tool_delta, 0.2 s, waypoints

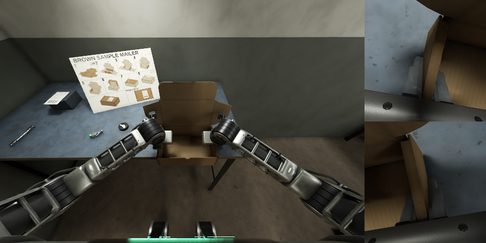R 135 494 307, 0 92 39, 100 0 1, 9. L -95 491 307, 0 92 39, 100 0 1, 9. Base. Head 0 49. Camera 518, 0 75 66, 100 0 0

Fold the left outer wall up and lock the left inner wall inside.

R499501501500500499491 L498500504500500500499 E501500
